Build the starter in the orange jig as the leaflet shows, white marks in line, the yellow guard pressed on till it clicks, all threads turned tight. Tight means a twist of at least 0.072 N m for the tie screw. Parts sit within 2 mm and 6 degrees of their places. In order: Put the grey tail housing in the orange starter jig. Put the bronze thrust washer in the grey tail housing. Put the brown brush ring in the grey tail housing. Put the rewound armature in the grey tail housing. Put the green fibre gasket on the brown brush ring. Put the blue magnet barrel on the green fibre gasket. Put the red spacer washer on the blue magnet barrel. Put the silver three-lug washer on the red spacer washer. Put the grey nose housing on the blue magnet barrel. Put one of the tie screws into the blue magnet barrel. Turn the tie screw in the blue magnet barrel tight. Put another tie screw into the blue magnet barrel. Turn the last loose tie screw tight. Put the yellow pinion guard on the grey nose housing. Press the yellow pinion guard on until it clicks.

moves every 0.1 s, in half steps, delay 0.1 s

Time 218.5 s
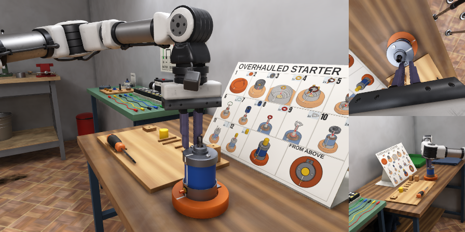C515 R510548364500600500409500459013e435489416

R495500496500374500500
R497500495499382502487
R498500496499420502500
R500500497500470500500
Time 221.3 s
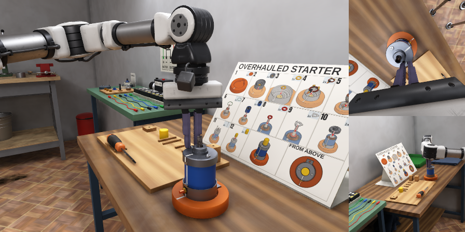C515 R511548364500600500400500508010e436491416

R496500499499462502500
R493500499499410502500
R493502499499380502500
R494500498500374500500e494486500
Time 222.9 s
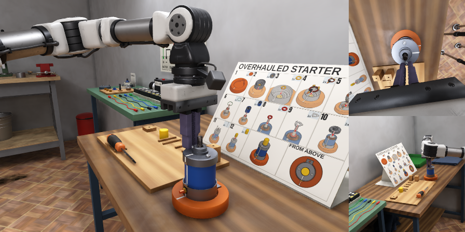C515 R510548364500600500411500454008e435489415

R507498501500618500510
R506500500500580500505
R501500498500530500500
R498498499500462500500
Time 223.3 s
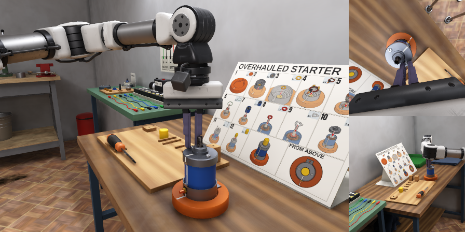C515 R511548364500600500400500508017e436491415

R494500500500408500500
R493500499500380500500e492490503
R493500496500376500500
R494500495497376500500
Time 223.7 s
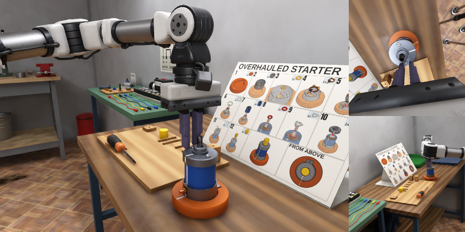C515 R510548364500600501419500441013e436489415

R497500495497382500487
R497500497500420500500
R498500499500470500500
R502500501500538500500
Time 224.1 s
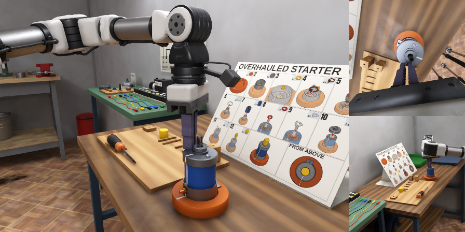C515 R509548363500600500463500407008e435486415

R502500504500590500500
R503500505501620498500
R505500504501624498500
R506500502503624500500
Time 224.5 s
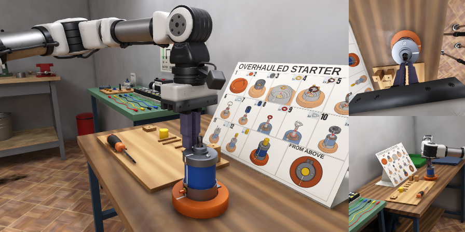C515 R510548364500600500411500454008e435489416

R506500502503618500510
R504500501500580500505
R502500501500530500500
R497500500500462500500
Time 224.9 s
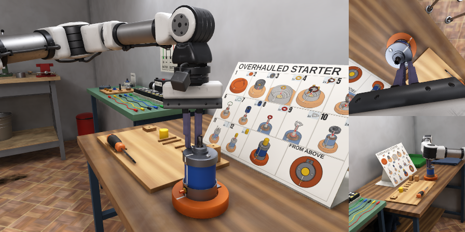C515 R511548364500600500400500506018e436491416

R496500499500410500500
R494500498499380502500
R493500496499376502500e498490499
R494500495499374502500
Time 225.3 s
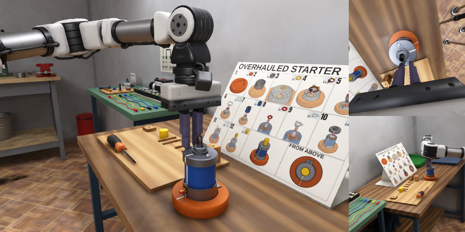C515 R510548364500600500420500441013e436489415

R495500493500382500487
R498498496500420500500
R498500499500470500500
R502500501500538500500
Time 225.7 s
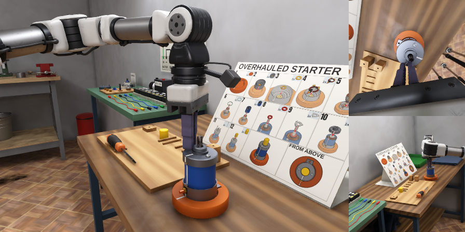C515 R509548363500600500464500407008e435486415

R502500504500592500500
R505498504500620500500
R505498504500624500500
R506498502501624498500
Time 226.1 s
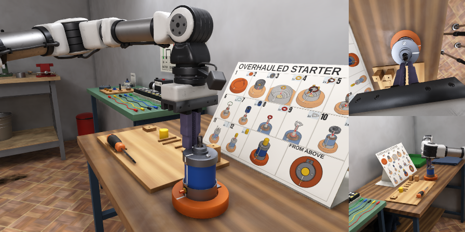C515 R510548364499600500407500463008e436489415

R506498502501618498510
R504498501500580500505
R500498500500530500500
R497498500500462500500
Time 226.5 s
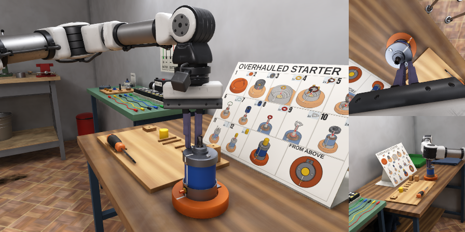C515 R511548364500600500400500508013e436491415

R494500500500410500500
R494502498499380502500
R493500496497376500500e493490502
R494500495498374499500
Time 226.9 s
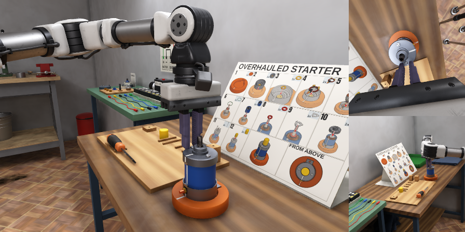C515 R509548364500600500420500441013e435489415

R497500495500382500487
R498500496499420502500
R498500499499470502500
R500500503500538500500
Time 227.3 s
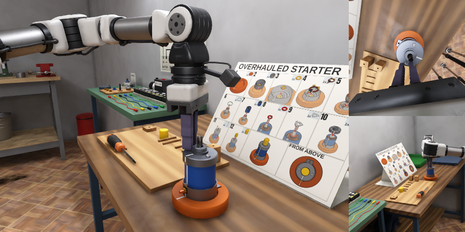C515 R509548363500600500462500408010e435486415

R503500505501590498500
R505500504501620498500
R506500502501624498500
R507500501500626500500
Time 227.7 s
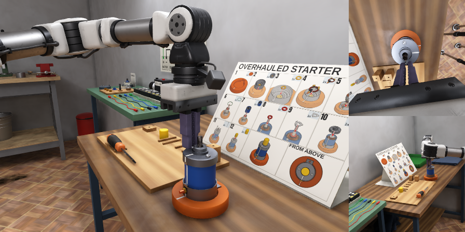C515 R510548364500600500412500453008e435489416

R507500501500618500510
R504500498500580500505
R501500498500530500500
R497500497500462500500
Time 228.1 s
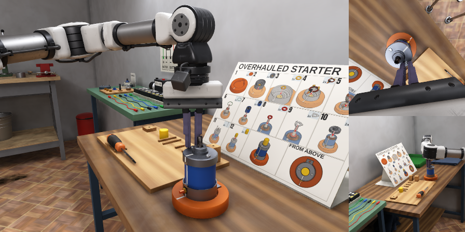C515 R511548364500600500400500508008e436491415

R494500498500410500500
R493500499500380500500e493488502
R493500499499374502500
R494500495497374500500
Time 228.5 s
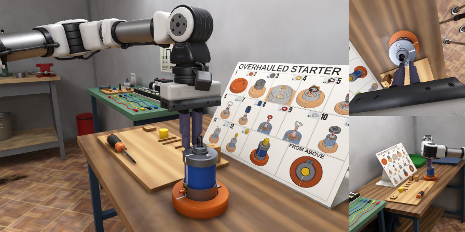C515 R509548364500600500420500440013e435489416

R497500495500382500487
R498500496500420500500
R497500497500464500500
R498500499500490500500
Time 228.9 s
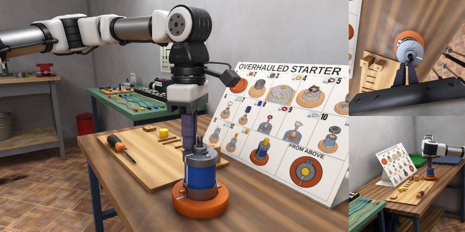C515 R509548363500600500466500406008e435486415

hold
hold
R502500501499550502500
R503500505500598500500
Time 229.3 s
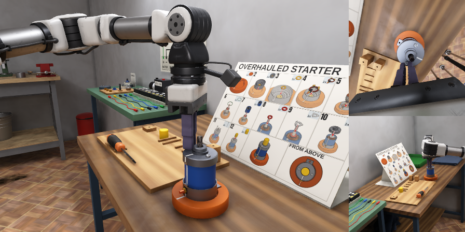C515 R509548364499600500448500415008e435486415

R506500505500624500500
R498500499500456500500
hold
hold
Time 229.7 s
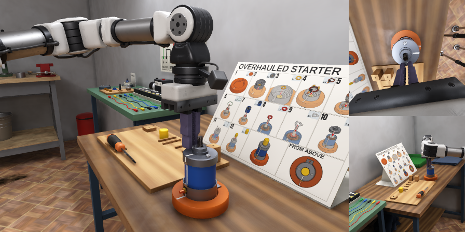C515 R509548364500600500453500412008e435487415

hold
R500500500
R502500501500524500500
R503500503501566498500
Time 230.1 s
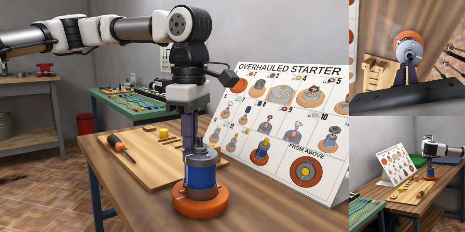C515 R509548364500600500446500416008e435487415

R506500505501602498500
R506500505501614498500
R507500504500616500500
R509500502500616500500
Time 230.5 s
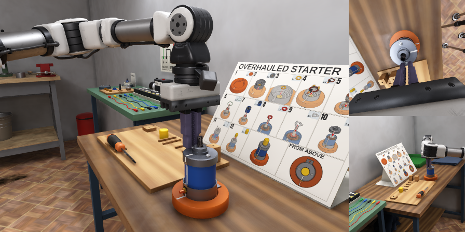C515 R510548364500600500402500478008e436490416

R507500501501592498500
R504500501501550498500
hold
R500500500
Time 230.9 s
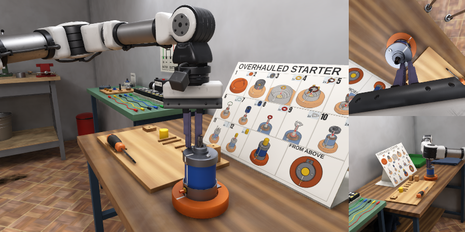C515 R511548364500600500401500510008e436491415

hold
R500500500500500500510
R500500500500500500505
hold
hold
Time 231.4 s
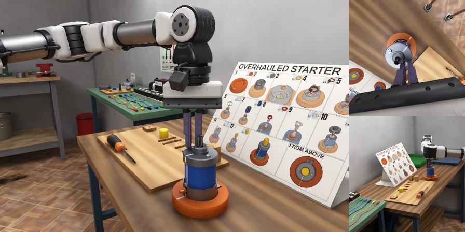C515 R511548364500600500401500510014e436491415

R500500500500492500500
R497500500500452500500
R494500498499406502500
R493500499497380500500e493490502
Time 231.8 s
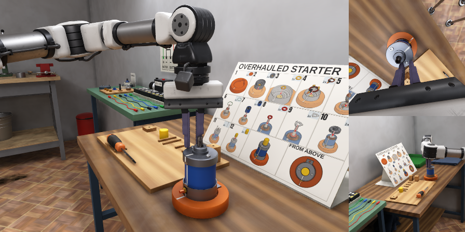C515 R510548364500600500402500479013e436490415

R494500498498376499500
R495500496500376500500
R495500493499382502487
R497500495499420502500
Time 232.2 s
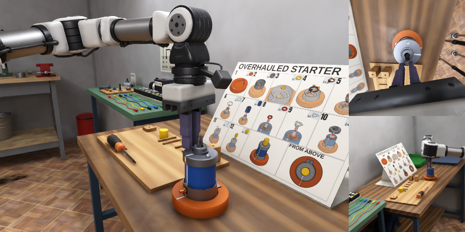C515 R509548363500600500458500409013e435486415

R498500499500470500500
R502500501500538500500
R503500505500590500500
R505500504500620500500
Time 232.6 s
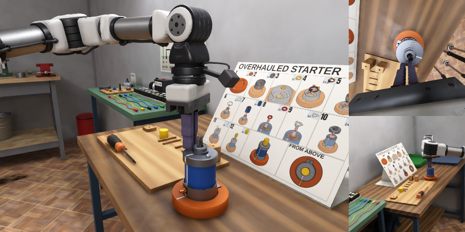C515 R509548364500600500431500427008e435487415

R506500505501626498500
R506500502501626498500
R507500501501618498510
R504500501500580500505
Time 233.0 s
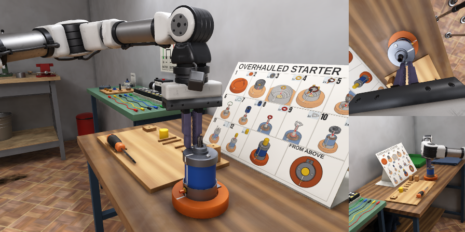C515 R511548364500600500400500502008e436490416

R503500500500530500500
R497500500500462500500
R494500498500408500500e496496502
R493500499499380502500
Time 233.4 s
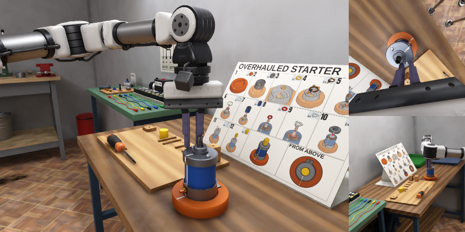C515 R510548364500600500405500469013e436490416

R494500498499376502500
R495500496500374500500
R495500493500382500487
R497500495500420500500
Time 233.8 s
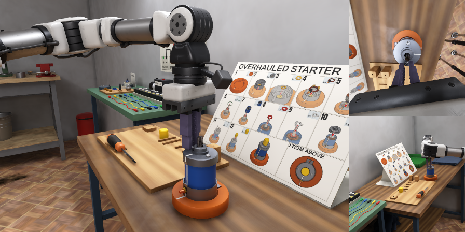C515 R509548364500600500451500413013e435487415

R498500499500470500500
R502500501500538500500
R502500504500590500500
R505500504500620500500
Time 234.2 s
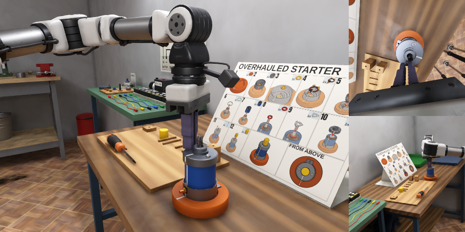C515 R509548364500600500439500420008e435487415

R506500505500626500500
R506500502500626500500
R507500501501618498500
R504500501501580498500
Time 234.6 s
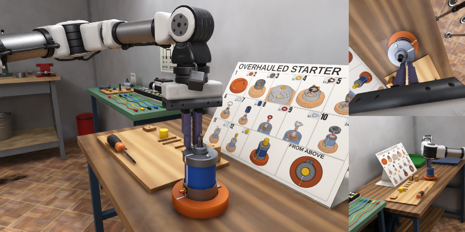C515 R511548364500600500400500493008e436491415

R503500500500538500500
hold
R500500500
hold
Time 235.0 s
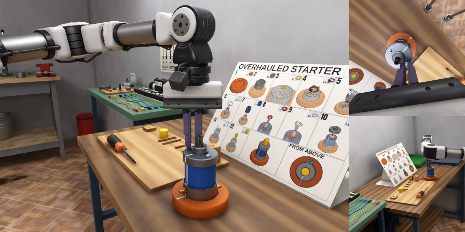C515 R511548364500600500401500510008e436491415

hold
R500500500500500500510
R500500500500500500505
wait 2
R497500500500474500500
R496500499500428500500
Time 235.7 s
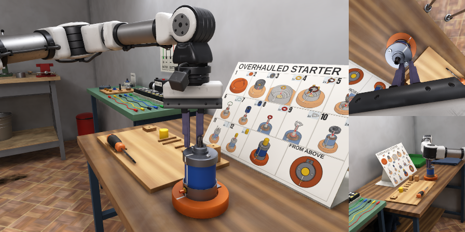C515 R511548364500600500400500509013e436491415

R494500498500390500500
R494500498500376500500
R494500498497376500500e494488500
R495500496497376500500
